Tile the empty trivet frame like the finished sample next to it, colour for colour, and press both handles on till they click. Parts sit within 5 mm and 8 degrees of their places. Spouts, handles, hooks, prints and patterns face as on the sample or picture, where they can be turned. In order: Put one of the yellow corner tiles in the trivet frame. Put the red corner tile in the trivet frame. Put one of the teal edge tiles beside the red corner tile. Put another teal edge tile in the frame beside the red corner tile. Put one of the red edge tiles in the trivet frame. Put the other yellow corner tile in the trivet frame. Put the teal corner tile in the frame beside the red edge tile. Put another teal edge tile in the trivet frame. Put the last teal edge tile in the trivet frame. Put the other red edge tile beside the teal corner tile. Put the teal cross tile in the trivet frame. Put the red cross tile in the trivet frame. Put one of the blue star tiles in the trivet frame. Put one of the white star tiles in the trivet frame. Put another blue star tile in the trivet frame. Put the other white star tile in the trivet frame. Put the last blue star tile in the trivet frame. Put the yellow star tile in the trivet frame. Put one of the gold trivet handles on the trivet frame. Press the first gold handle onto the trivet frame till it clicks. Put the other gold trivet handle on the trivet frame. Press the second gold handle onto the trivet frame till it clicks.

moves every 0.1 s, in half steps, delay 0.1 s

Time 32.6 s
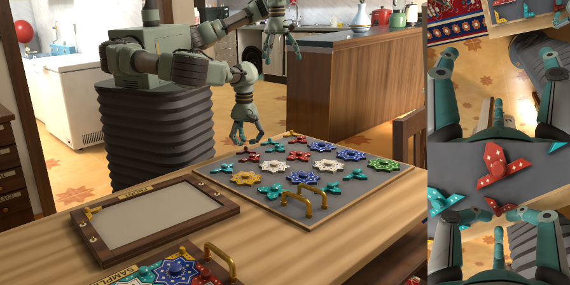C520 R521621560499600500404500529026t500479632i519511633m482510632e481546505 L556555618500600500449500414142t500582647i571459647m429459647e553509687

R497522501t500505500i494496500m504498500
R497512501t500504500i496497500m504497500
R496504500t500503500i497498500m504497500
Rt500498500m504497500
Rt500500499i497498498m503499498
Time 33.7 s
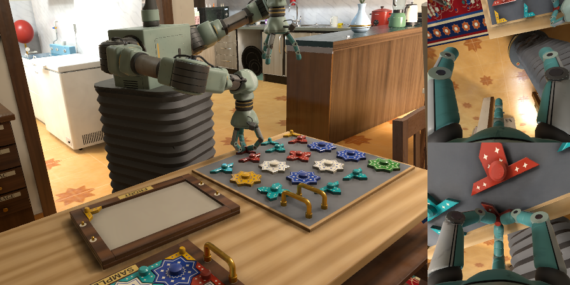C520 R521625560500600500404500529010t500486631i510506631m489507631e481548505 L556555618500600500449500414142t500582647i571459647m429459647e553509687

R492466490500504500500
R481444473500512500500t500505497i493495495m506496496
R464436444500530500500
R445444412500556500500
R431464389500576500500
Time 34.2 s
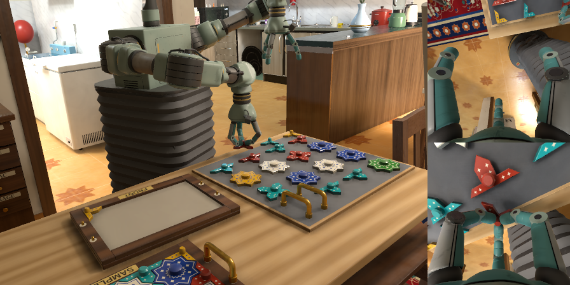C520 R516616553500600500409500542009t500486631i509505632m489506631e475542498 L556555618500600500449500414142t500582647i571459647m429459647e553509687

R425480376500588500500
R422490372500592500500
R422496370500594500500
R421498371500594500500
R421498371500594500500
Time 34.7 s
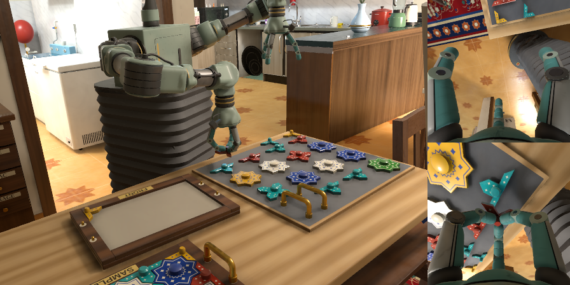C520 R501614527500600500452500588009t500486631i509505632m489506631e448544483 L556555617500600500449500414142t500582647i571459647m429459647e553509687

R421498371500592500500
R422498370500592500500
R421498371499592502500
R421498371499594502500
R422496372499594502500
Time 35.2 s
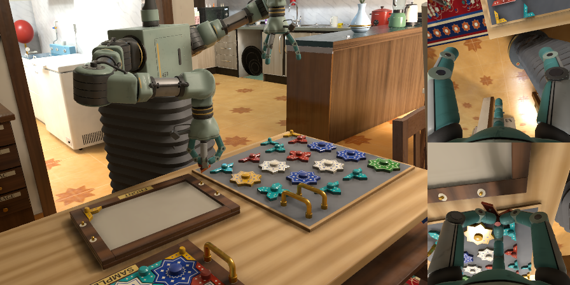C520 R486614501500600501515499599009t500486631i509505632m489506631e420545477 L556555617500600500449500414142t500582647i571459647m429459647e553509687

R422498372498594499500t500506497i494494495m505495496e397496501
R422498372498592499500e411492505
R422496372498592499500
R421496371499592502500
R421496371499594502500
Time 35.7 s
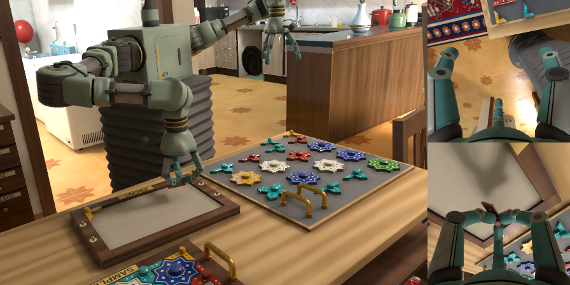C520 R470614474500600500573499569009t500486632i509505631m489506631e400544478 L556555617500600500449500414142t500582647i571459647m429459647e553509687

R422498372499594502500
R422498372500594500500
R422496372498592499500
R422496372498592499500
R421498374497592501500
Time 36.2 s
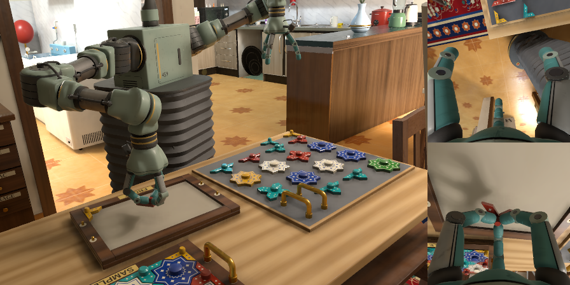C520 R455614448500600501600500510009t500486632i509505631m489506631e392544479 L556555617500600500449500414142t500582647i571459647m429459647e553509687

R422500372499594502500
R427508384499580502500
R440520401497556501500
R456528430497532501500
R474526461
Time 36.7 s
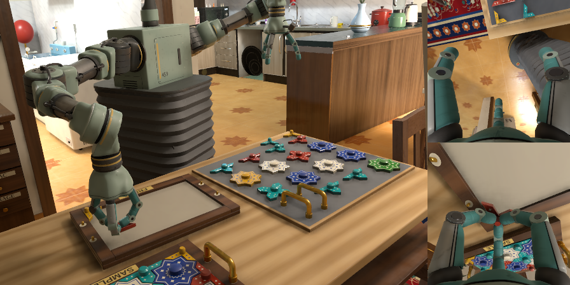C520 R442618425500600501592500461009t500486632i509505631m489506631e396547479 L556555617500600500449500414142t500582647i571459647m429459647e553509687

R488518486
hold
R499502502
hold
hold
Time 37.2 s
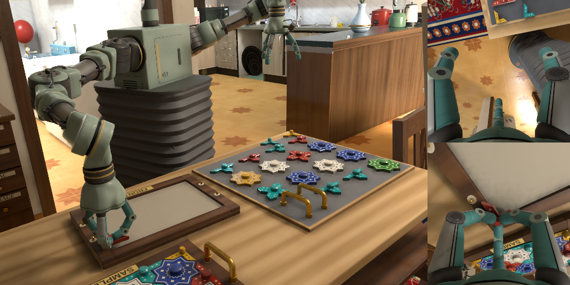C520 R440620423500600500591500459009t500486632i509505631m489506631e398548478 L556555617500600500449500414142t500582647i571459647m429459647e553509687

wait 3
R501496505
R502494508
hold
hold
Rt500506496i495494495m505496497
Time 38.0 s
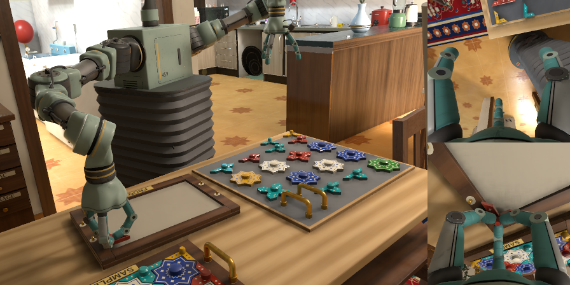C520 R440620423500600500591500459009t500486632i509505631m489506631e398548478 L556555617500600500449500414142t500582647i571459647m429459647e553509687

hold
hold
R501498503500504500500
R502500504500508500500
R502506504
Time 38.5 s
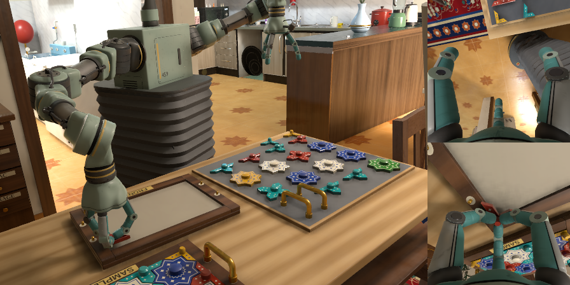C520 R441620423500600500590500457009t500486632i510505631m489506632e398548478 L556555617500600500449500414142t500582647i571459647m429459647e553509687

R501512503
R498514499
R499512495t500505497i496496497m503496498
R497508493t500502499i498498499m501499499
R499504495t500499500i501500500m499500500
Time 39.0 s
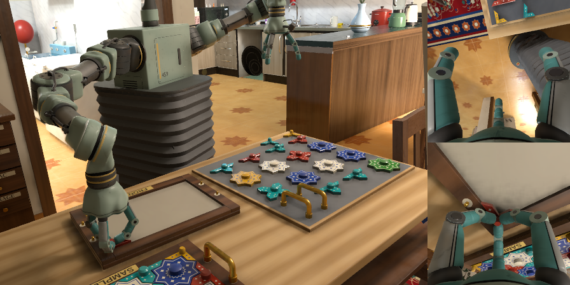C520 R441623423500600500590500456009t500486632i510505632m489506632e399549478 L556555617500600500449500414142t500582647i571459647m429459647e553509687

R497500498t500498500i502501500m498501500
Rt500497500i503502500m497502500
hold
Rt500498500i501501500m498501500
Rt500498500
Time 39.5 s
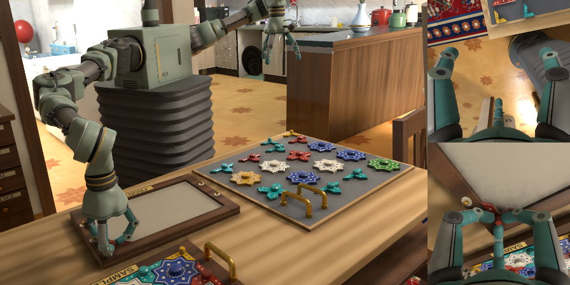C520 R440624422500600500590500456017t500482632i513506631m485508632e400550478 L556555617500600500449500414142t500582647i571459647m429459647e553509687

hold
R499492502
R499482502
R506464513500496500500t500501500
R517446534500488500500
R530442555500468500500t500496500i506504500m495503500
